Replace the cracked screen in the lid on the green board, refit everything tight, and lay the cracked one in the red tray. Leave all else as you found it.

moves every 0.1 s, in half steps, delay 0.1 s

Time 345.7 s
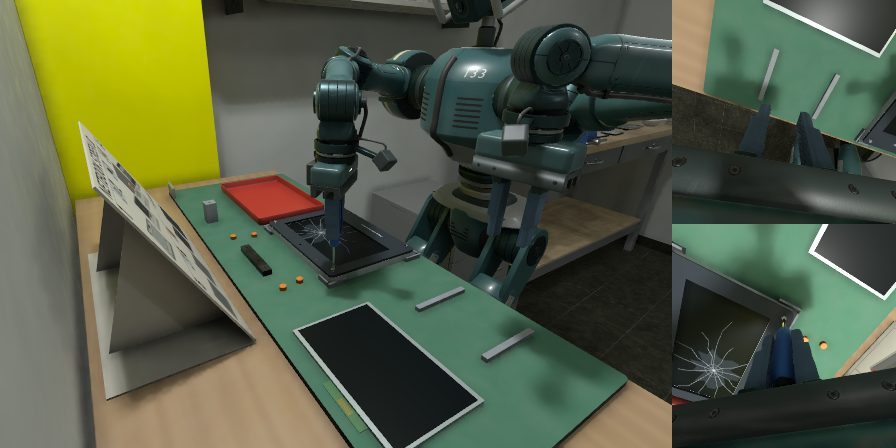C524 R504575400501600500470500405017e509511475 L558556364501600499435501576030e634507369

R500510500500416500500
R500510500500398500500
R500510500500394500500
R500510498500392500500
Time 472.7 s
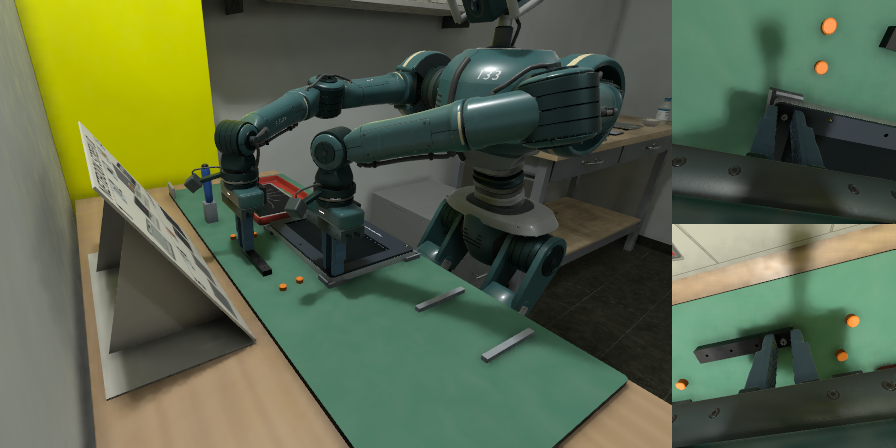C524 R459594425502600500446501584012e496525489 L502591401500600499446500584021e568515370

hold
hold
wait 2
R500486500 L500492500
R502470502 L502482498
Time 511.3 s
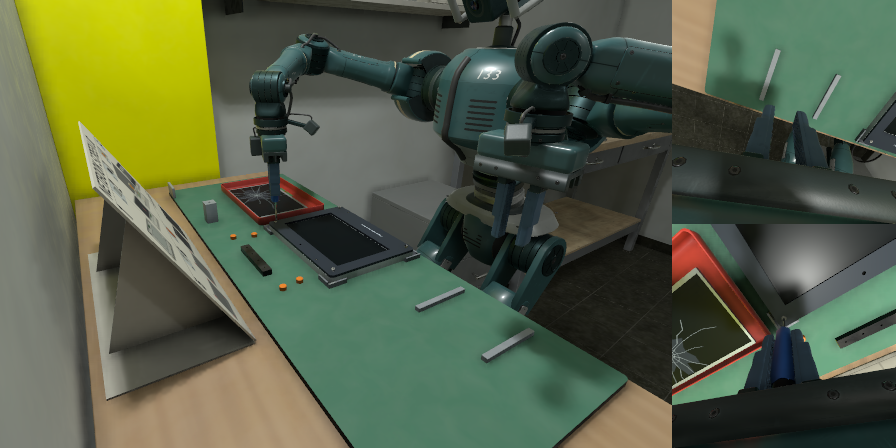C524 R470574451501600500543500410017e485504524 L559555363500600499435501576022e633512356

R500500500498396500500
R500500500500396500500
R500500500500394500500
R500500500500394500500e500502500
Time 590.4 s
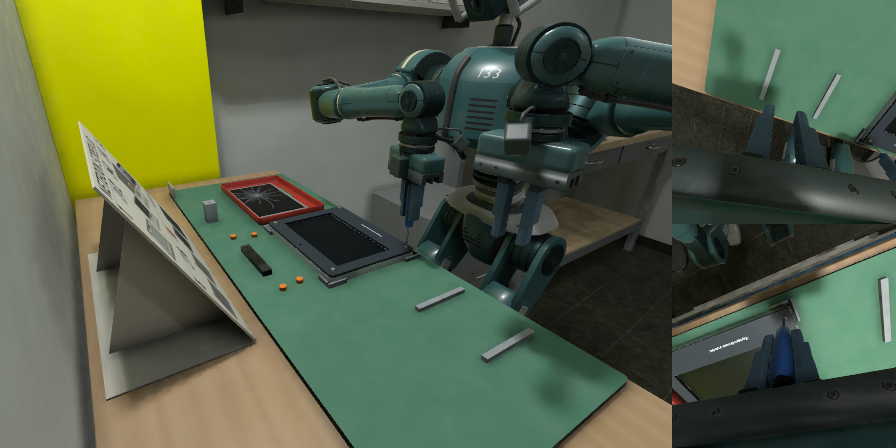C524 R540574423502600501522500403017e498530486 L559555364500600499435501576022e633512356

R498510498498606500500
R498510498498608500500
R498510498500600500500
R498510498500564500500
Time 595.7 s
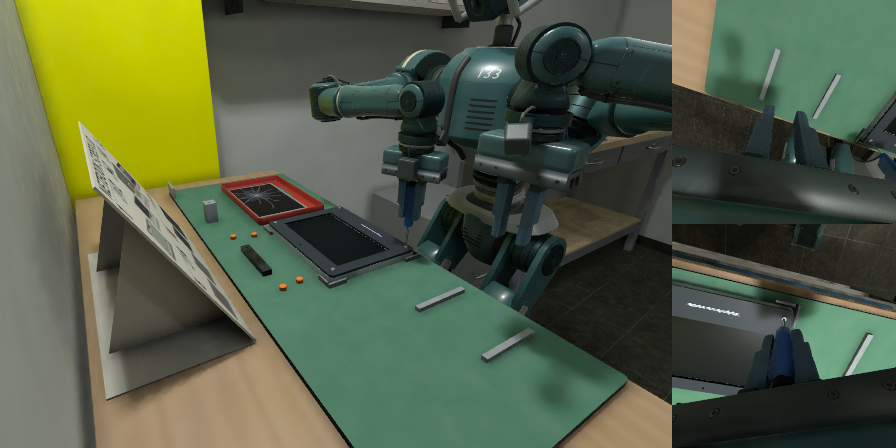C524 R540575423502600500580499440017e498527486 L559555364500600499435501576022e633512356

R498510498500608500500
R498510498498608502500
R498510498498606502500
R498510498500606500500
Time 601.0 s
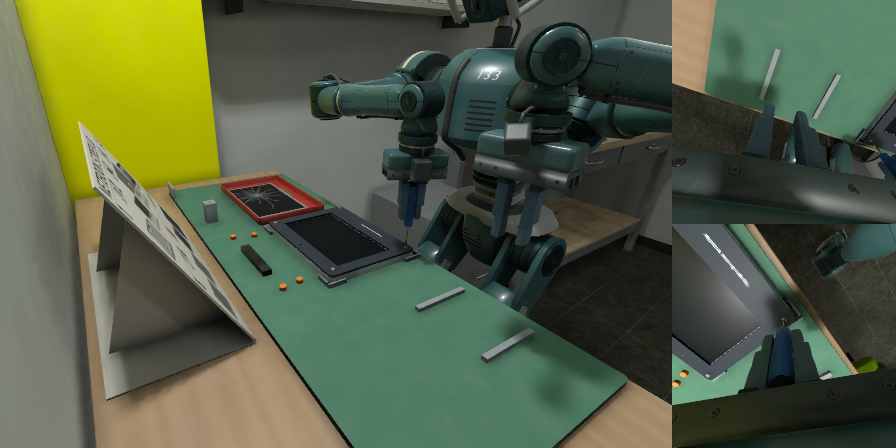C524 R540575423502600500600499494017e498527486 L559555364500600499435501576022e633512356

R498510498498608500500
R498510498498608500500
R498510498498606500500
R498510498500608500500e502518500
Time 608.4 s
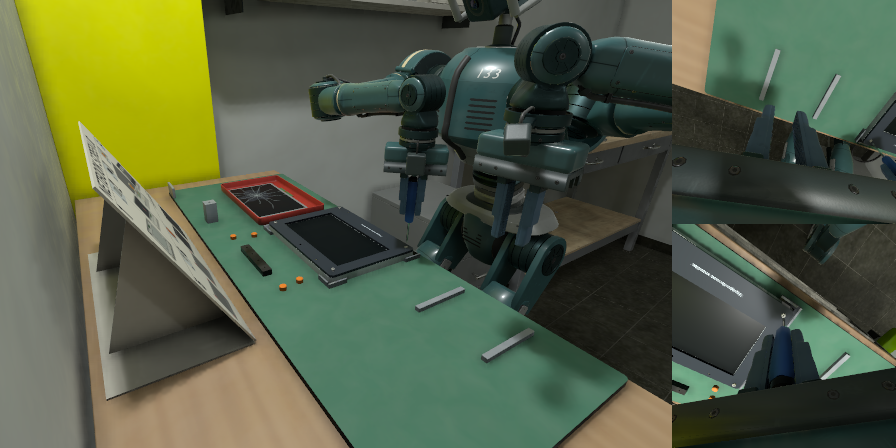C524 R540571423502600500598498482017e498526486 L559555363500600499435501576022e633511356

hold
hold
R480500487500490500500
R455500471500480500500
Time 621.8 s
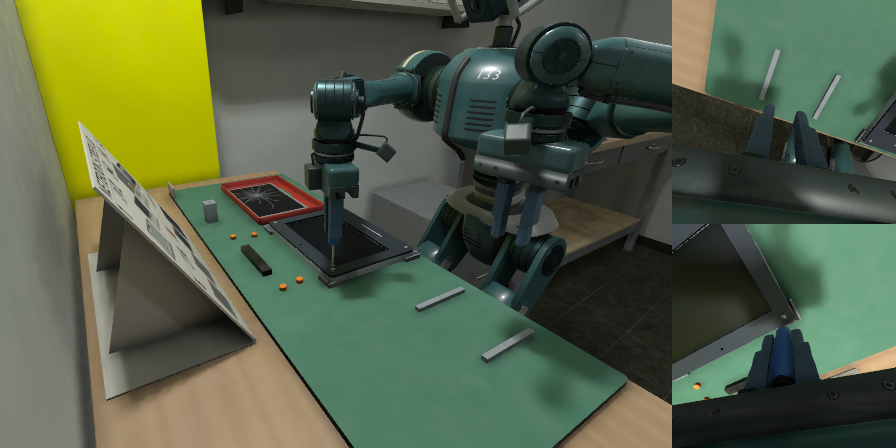C524 R503574400502600501539500408017e508524475 L558555363500600499435501576022e633512356

R500500500500396500500
R500500500500396500500
R502500500500396500500
R500500500500396500500
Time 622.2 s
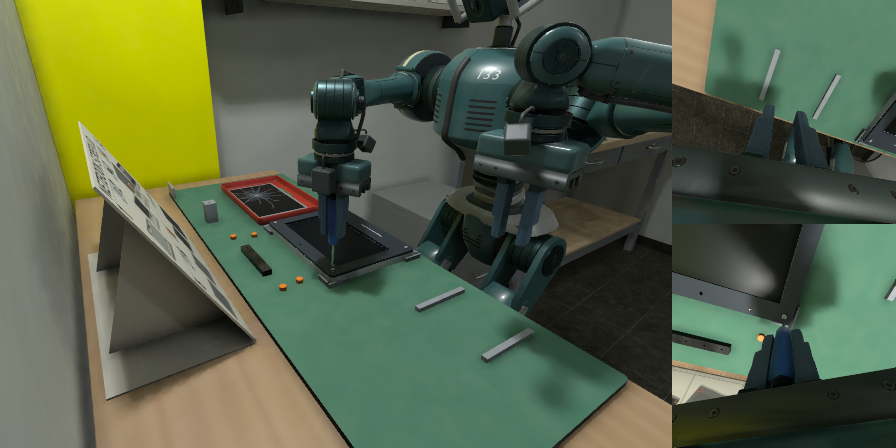C524 R503574400502600500596498472017e508523475 L559555363500600499435501576022e633512356

R500500500500394500500
R500500500500394500500
R500500500500396500500
R498500500500396500500
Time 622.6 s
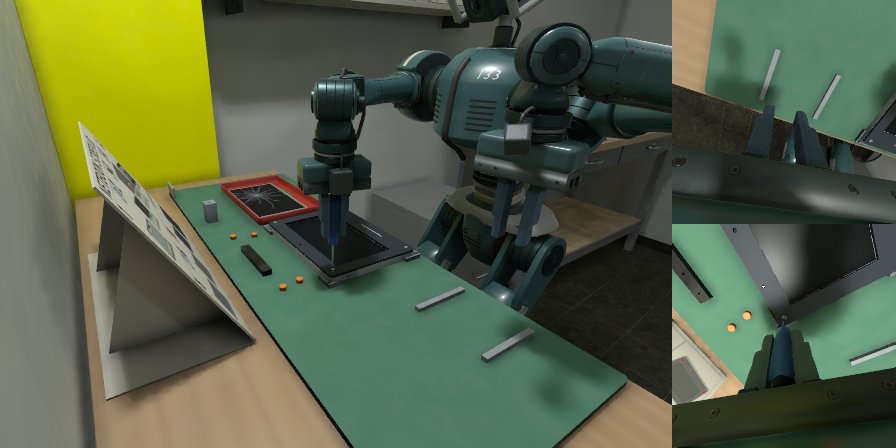C524 R503574400502600500588498548017e508522475 L559555363500600499435501576022e633512356

R500500500500396500500
R500498500500394500500
R500498500500396500500
R498500500500396500500
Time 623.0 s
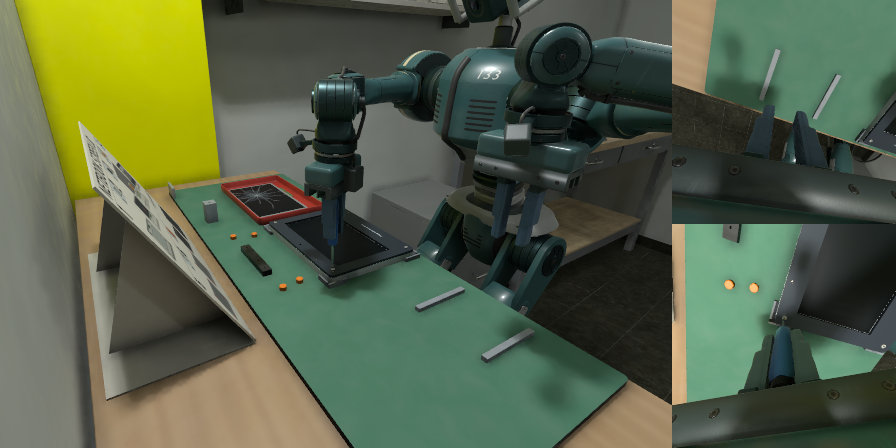C524 R503574400502600500528499596017e508522475 L559555363500600499435501576022e633512356

R500502500500402500500
R500512500500438500500
R500520500500486500500
R500516500500540500500
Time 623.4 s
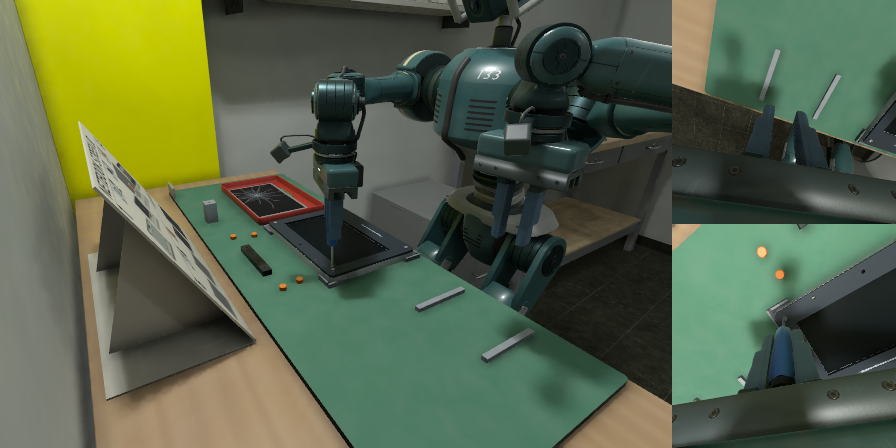C524 R503575400502600500472500596017e507522475 L559555363500600499435501576022e633512356

R500512500500582500500
R500512500500602498500e500516498
R502512498500606498500
R502512498500608500500
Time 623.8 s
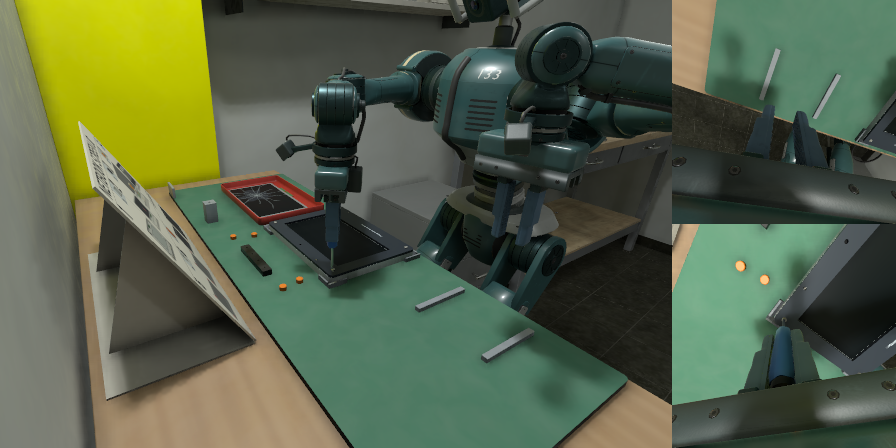C524 R503575400502600500521499598017e508523475 L559555364500600499435501576022e633512356

R502512498500608500500
R500512498498606500500
R500512498498606500500
R500512498498608500500
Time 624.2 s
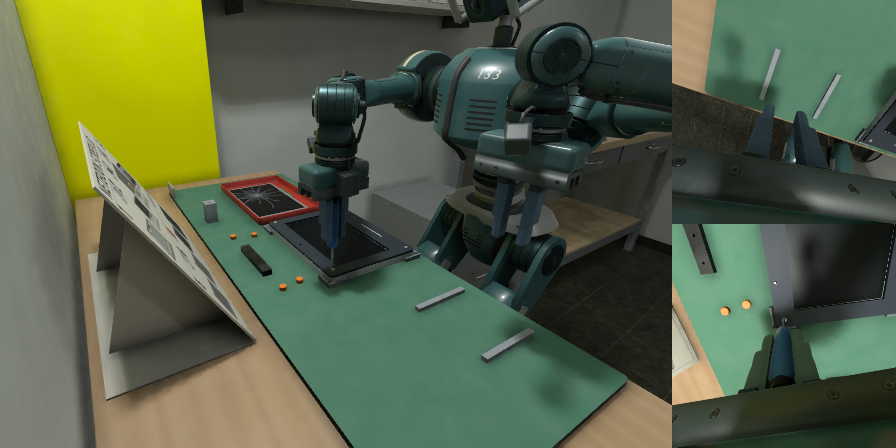C524 R503575400501600501584498554017e508523475 L559555364500600499435501576022e633512356

R500512496498608500500
R500512496498606500500
R498512496498606500500
R498512496498608500500
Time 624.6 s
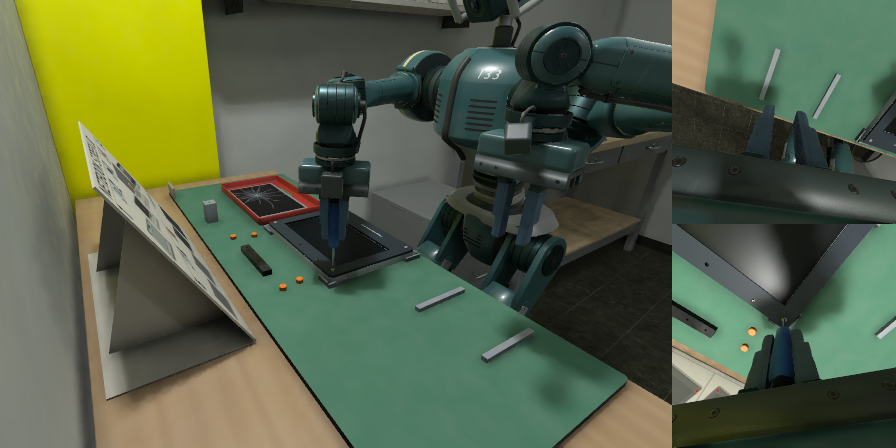C524 R503575400502600501598498478017e508524475 L559555364500600499435501576022e633512356

R498512498498608500500
R498512498498606502500
R498512498500606502500
R496512498500608500500e502516498
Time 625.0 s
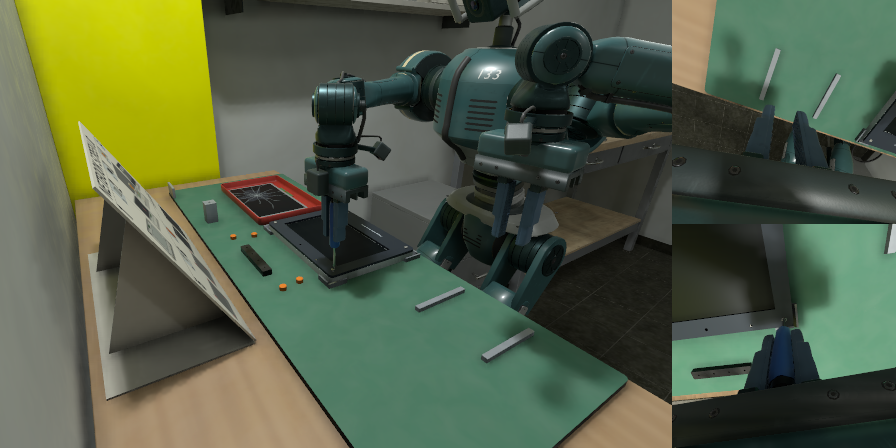C524 R504575400502600500545499411017e508524475 L559555364500600499435501576022e633512356

R496512498500608500500
R496512498500608502500
R498512498500608502500
R496512500500608502500
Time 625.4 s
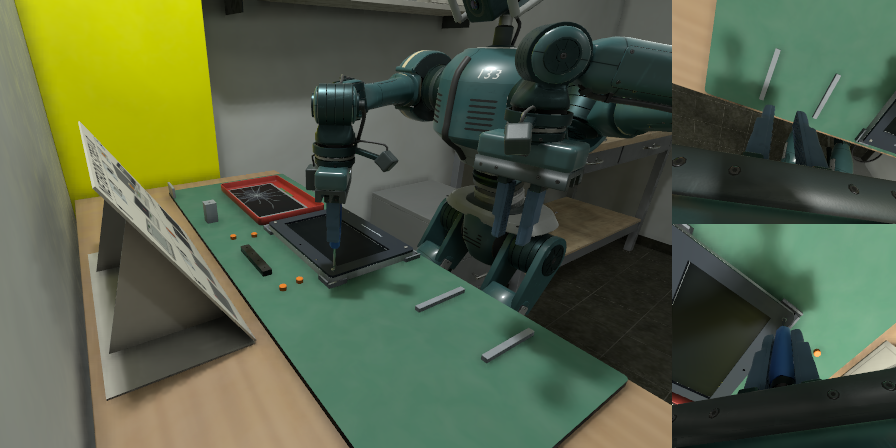C524 R504575400502600500468501405017e508526474 L559555364500600499435501576022e633512356

R496512500500606500500
R496510500500608500500
R498510500500602500500
R498510500500564500500
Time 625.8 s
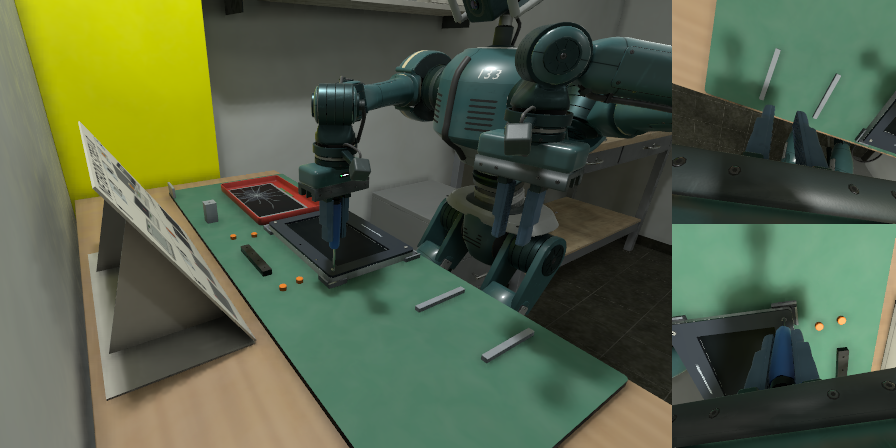C524 R504575400502600500415502447017e508527475 L559555364500600499435501576022e633512356

R498510500502524500500
hold
hold
R498500502
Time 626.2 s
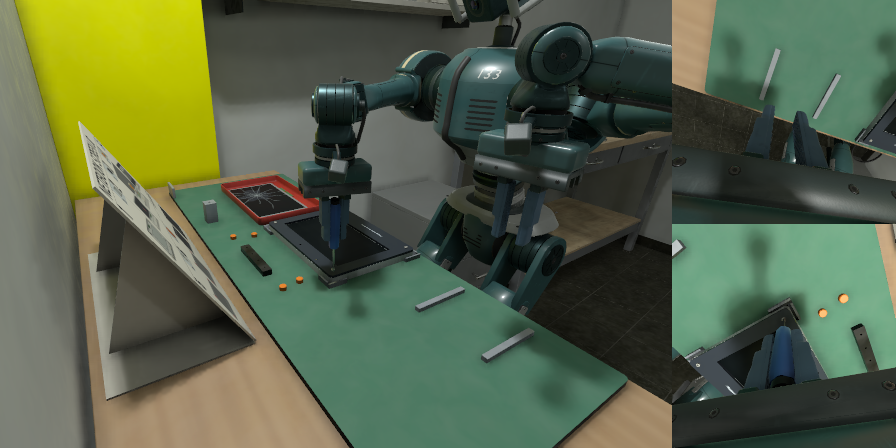C524 R503575400502600500404502472017e508527474 L559555364500600499435501576022e633512356

R498492502500494500500
R500490500500458500500
R500492500500418500500
R500498500500400500500
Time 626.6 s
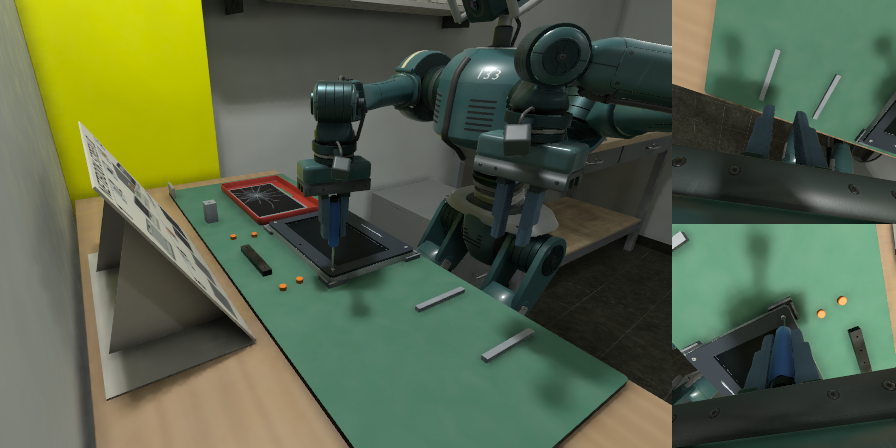C524 R503574400502600500408502460017e508526474 L558555363500600499435501576022e633512356

R500500500500396500500
R500500500500396500500
R500500500498396500500
R500500500498396500500
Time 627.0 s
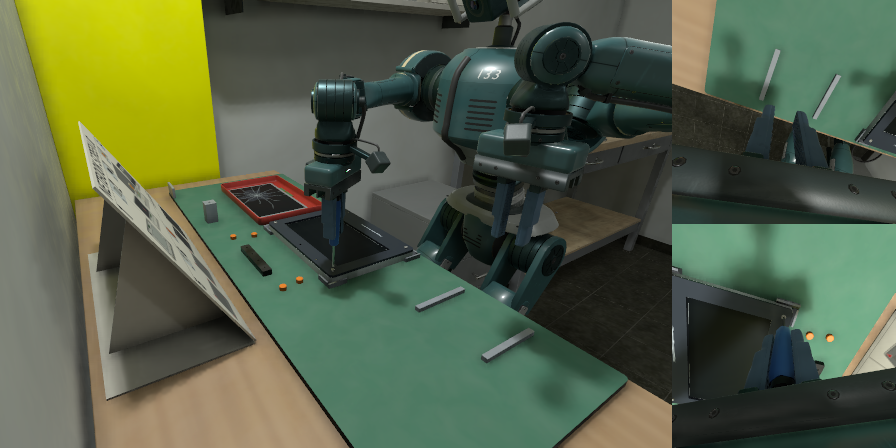C524 R503574400502600501471501404017e508524475 L558555363500600499435501576022e633512356

R498500500500394500500
R500500498500394500500
R500500498500396500500
R500500500500396500500
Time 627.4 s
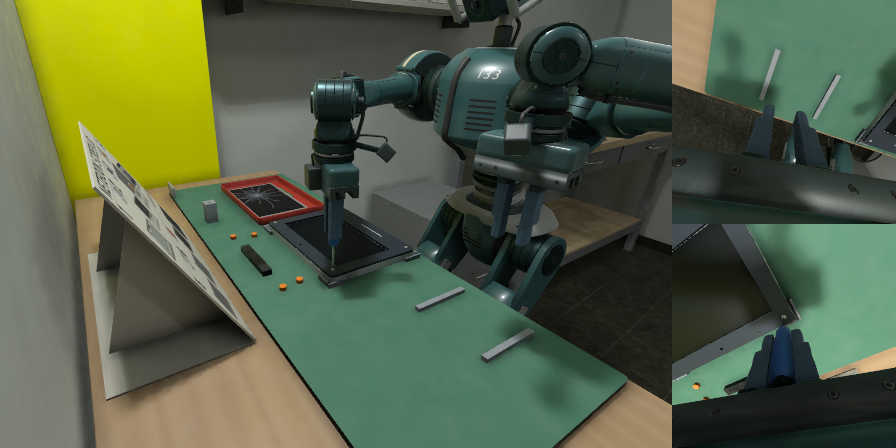C524 R503574400502600500548499412017e508523475 L559555363500600499435501576022e633512356

R500500500500396500500
R500500500500394500500
R500500500500394500500
R500500500498396500500
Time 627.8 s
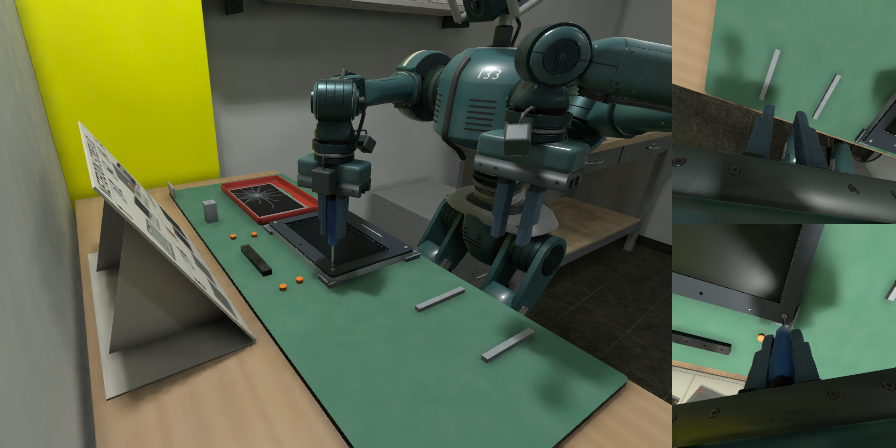C524 R503574400502600501593498463017e508523474 L558555363500600499435501576022e633512356

R500500500498396500500
R498500500500396500500e502506498
R500500500500396500500
R500500500500396500500
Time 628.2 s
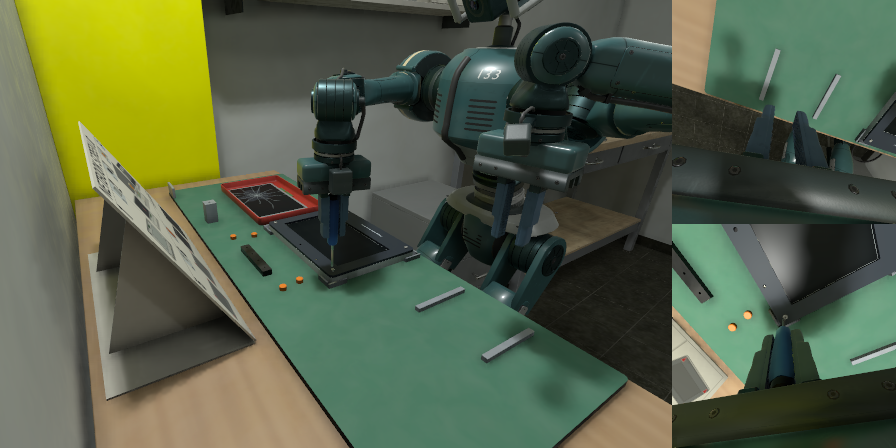C524 R503574400502600500592498539017e508523475 L559555364500600499435501576022e633512356

R500500500500396500500
R500500500500394500500
R500500500500394500500
R500500500500394500500
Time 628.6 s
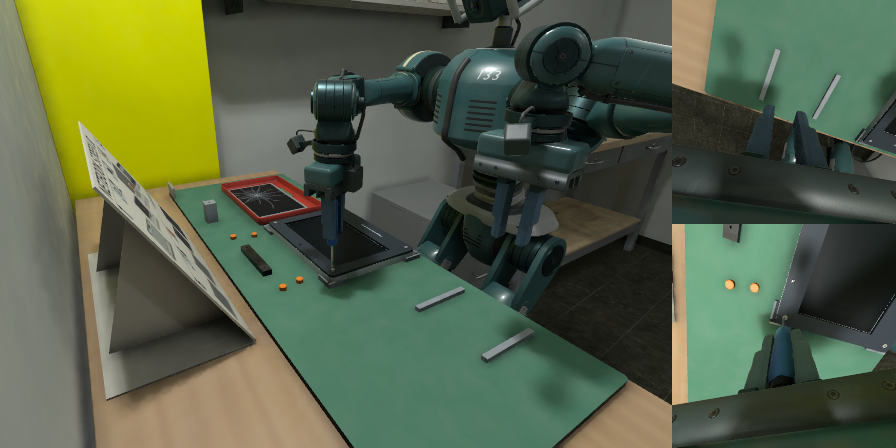C524 R503574400502600500528500596017e508523475 L558555363500600499435501576022e633512356

R500502500500404500500
R500510500500440500500
R500518500500486500500
R500516500500540500500
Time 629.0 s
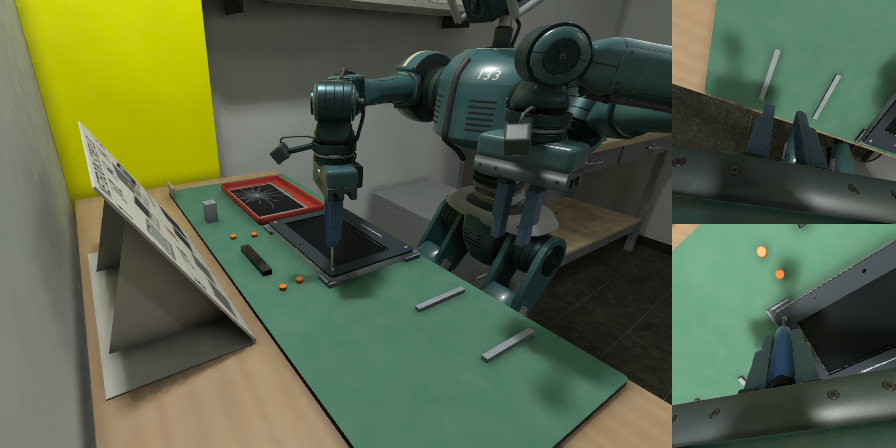C524 R503575400502600500473501596017e508523475 L559555363500600499435501576022e633512356

R500512500500582500500
R500512500502602500500
R502512500500606500500
R502512500500606500500
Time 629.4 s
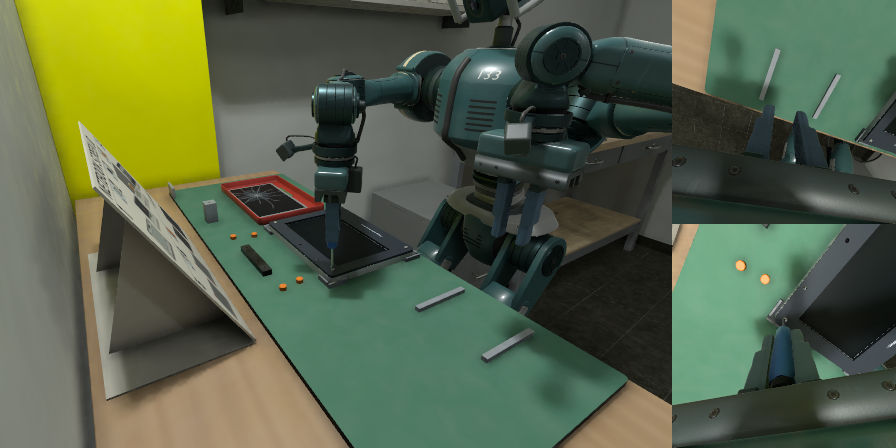C524 R503575400502600500522499598017e508523475 L559555364500600499435501576022e633512356

R500512500500608498500
R500512500500608498500
R502512498500608498500
R502512498498606500500e498514502
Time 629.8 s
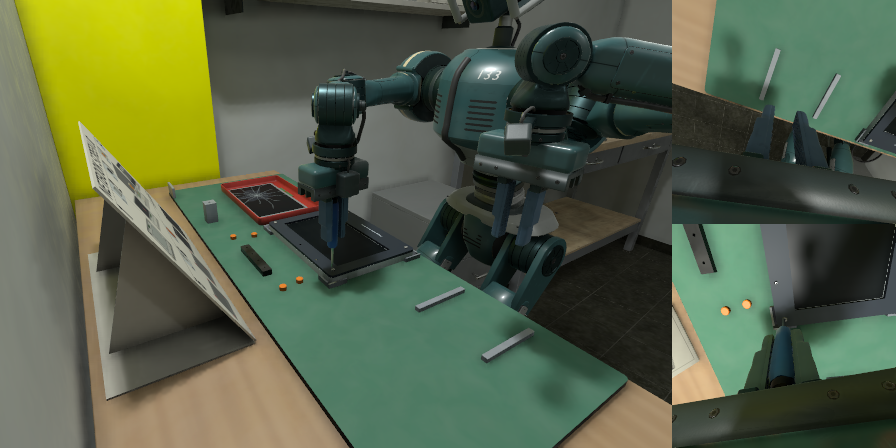C524 R503575400502600501584498554017e508523475 L559555364500600499435501576022e633512356

R502512498498606500500e498516500
R500512498498606498500
R500512498498608498500
R500512498498608500500
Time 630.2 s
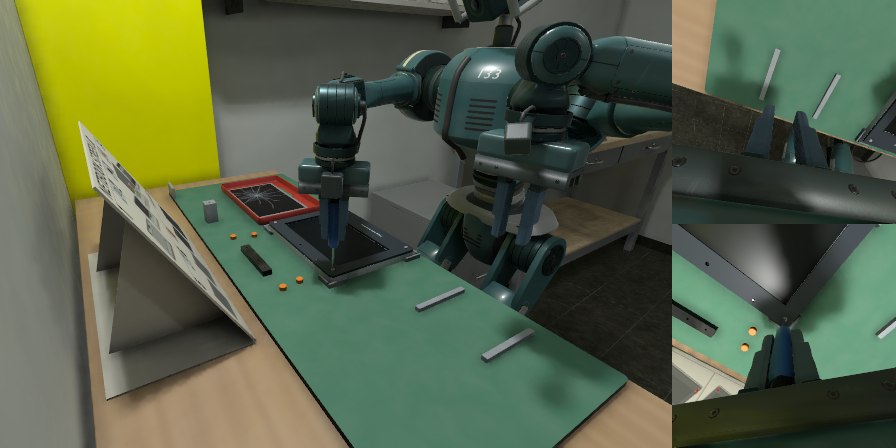C524 R503575400502600501595498469017e508525475 L559555364500600499435501576022e633512356

R500512496500606500500
R498512496500606500500
R498512498498608500500
R498512498498608502500
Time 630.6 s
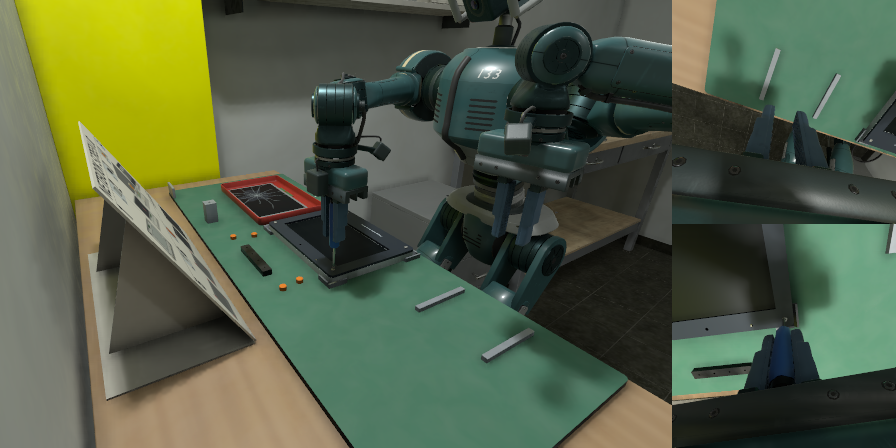C524 R503575400502600501553500415017e508525474 L559555364500600499435501576022e633512356

R498512498498608502500
R498512498500608502500
R498512498500608500500
R496512498500606500500
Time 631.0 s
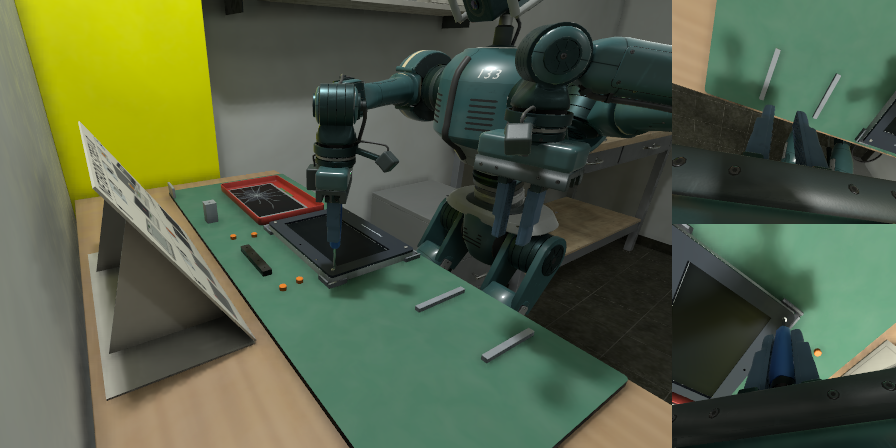C524 R504575400502600501478501403017e508526475 L559555364500600499435501576022e633512356

R496512498500606500500e502518502
R498512498500608502500
R498512500500600502500
R498512500500564502500
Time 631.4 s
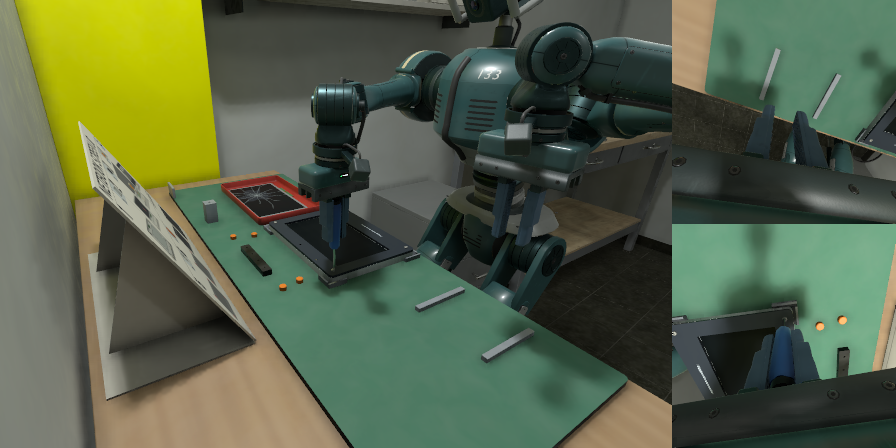C524 R504576400502600501411502455017e509527474 L559555364500600499435501576022e633512356

R496512500500526500500
hold
hold
R498500500
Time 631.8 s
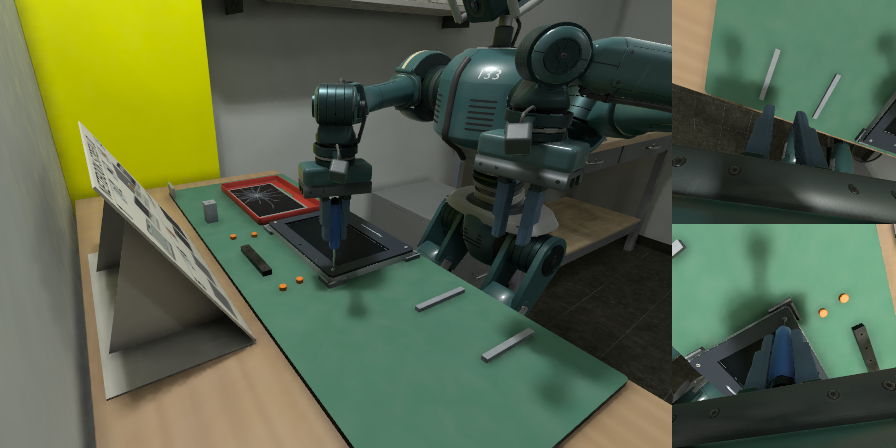C524 R504576400502600500404502473017e509528474 L559555364500600499435501576022e633512356

R498492500500494500500
R498490500500456500500
R500494500500418500500
R500498500500400500500
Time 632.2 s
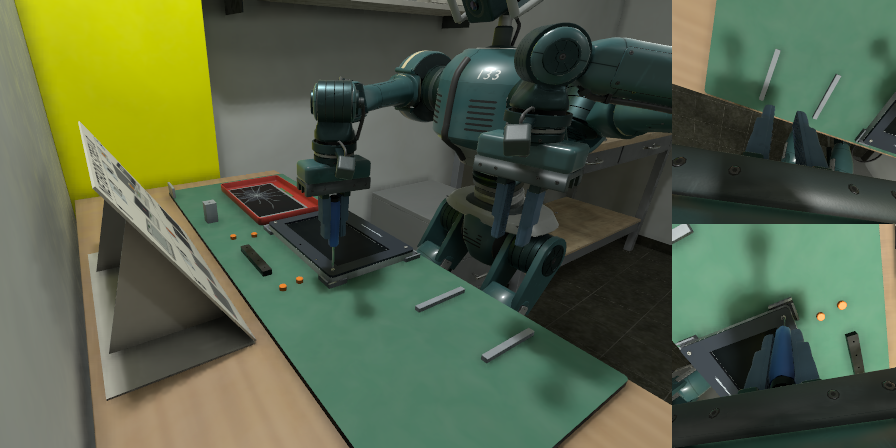C524 R503574400502600500412502452017e508527474 L558555363500600499435501576022e633512356

R500500500500396500500
R500500500500396500500
R500500500498396500500
R500500500498396500500
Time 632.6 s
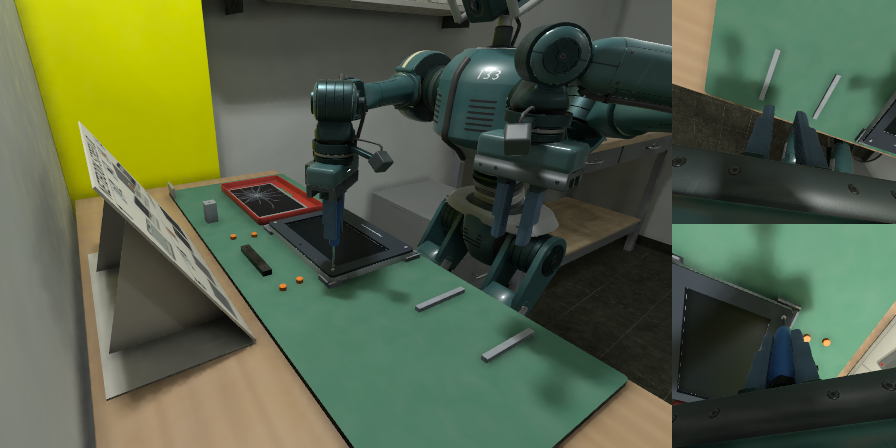C524 R503574400502600500471501404017e508525474 L558555363500600499435501576022e633512356

R500500500500396500500
R500500500500396500500
R500500500500394500500
R498500500500394500500
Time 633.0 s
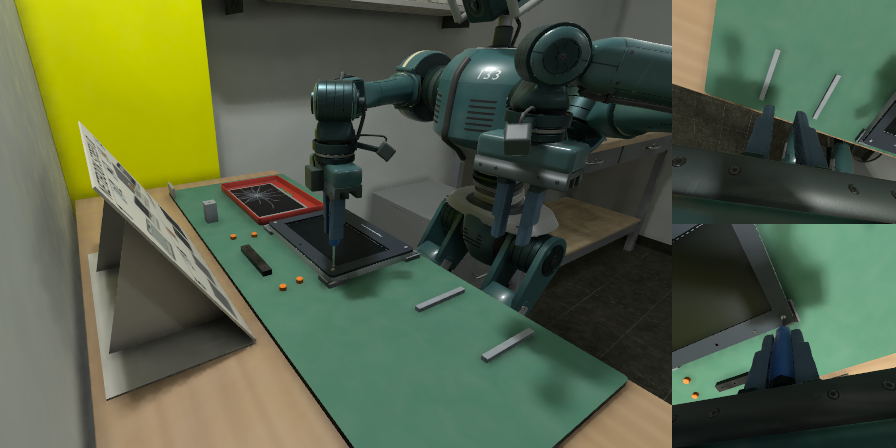C524 R503574400502600500548499412017e508524475 L559555363500600499435501576022e633512356

R500500500500396500500
R500500500498396500500
R500500500498396500500
R498500500500396500500
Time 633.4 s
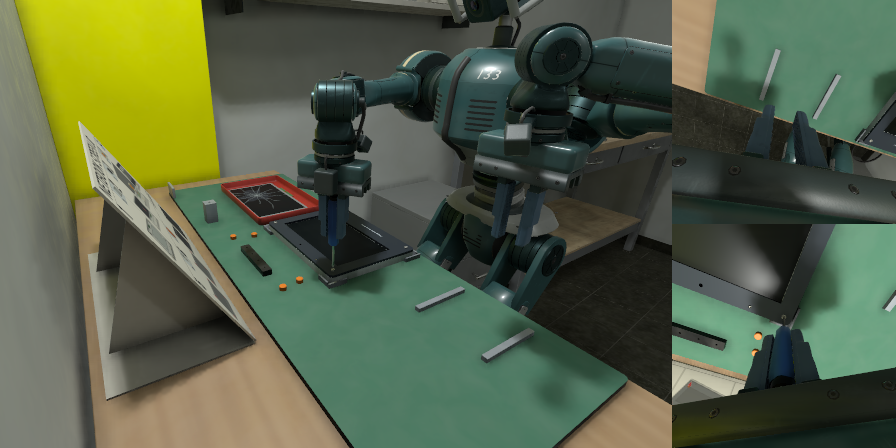C524 R503574400502600500596498472017e508524475 L559555363500600499435501576022e633512356

R500500500500396500500
R502500500500394500500
R500500500500394500500
R500500500500396500500
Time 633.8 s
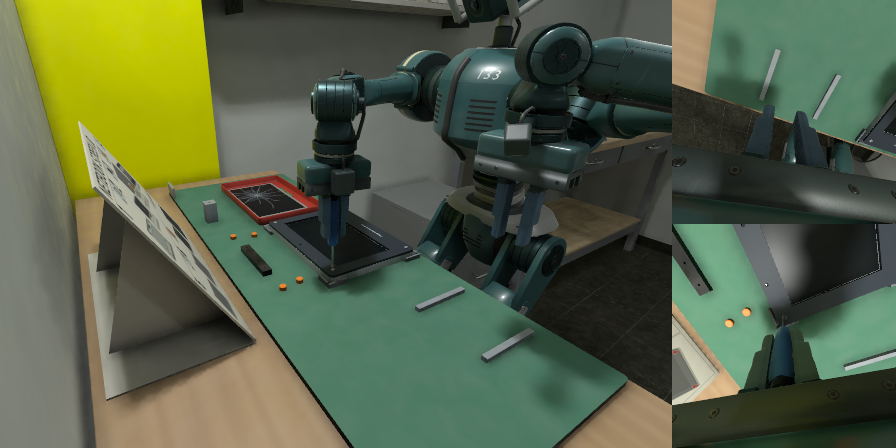C524 R503574400502600500582498557017e508523475 L558555363500600499435501576022e633512356

R500500500500396500500
R498500500500396500500
R498498500500396500500
R500498500500394500500
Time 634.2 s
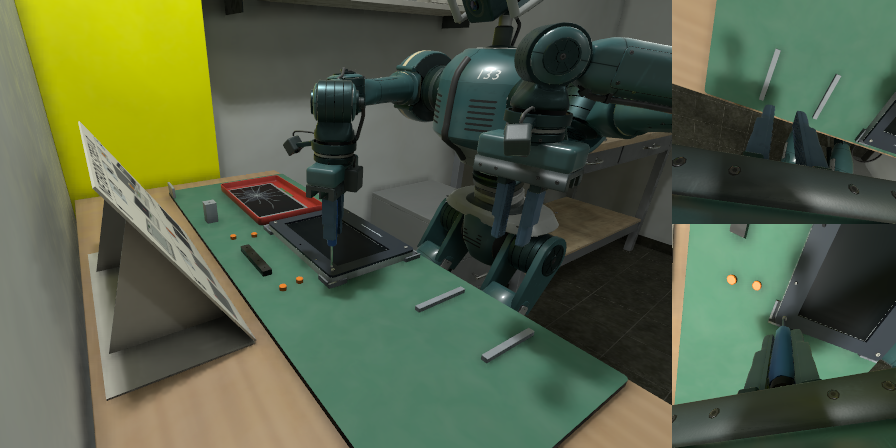C524 R503574400502600500519499598017e508522475 L558555363500600499435501576022e633512356

R500502500500402500500
R500512500500440500500
R500520500500486500500
R500516500500540500500
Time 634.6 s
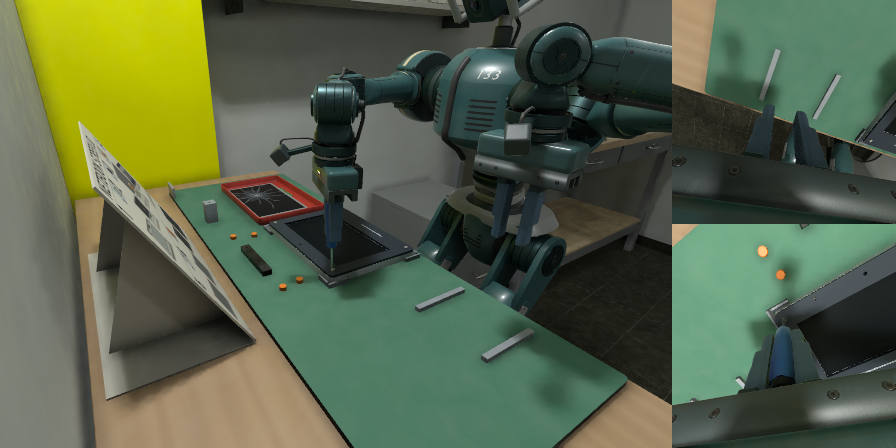C524 R503575400502600500473500596017e508522475 L559555363500600499435501576022e633512356

R500512500500582500500e500514500
R500512500500602500500e500516498
R502514500500606498500
R502514500500608498500
